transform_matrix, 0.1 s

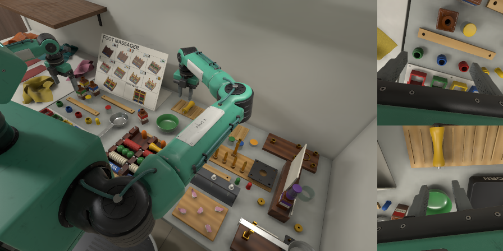R 719 -102 134, -2 1 -100, -1 -100 -1, 41. L 534 457 127, 0 0 -100, 0 -100 0, 110. Base. Camera -32 -397 780, 65 23 -73, 39 -92 6
right matrix: 1.000 -0.007 -0.017 0.719 -0.007 -1.000 0.007 -0.102 -0.017 -0.007 -1.000 0.134; gripper: 0.041
left matrix: 1.000 0.001 -0.002 0.534 0.001 -1.000 -0.002 0.457 -0.002 0.002 -1.000 0.127; gripper: 0.110
base: 0.000 0.000 0.000

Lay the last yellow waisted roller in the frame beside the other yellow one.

right matrix: 0.992 -0.128 -0.001 0.744 -0.128 -0.992 0.002 -0.101 -0.001 -0.002 -1.000 0.099
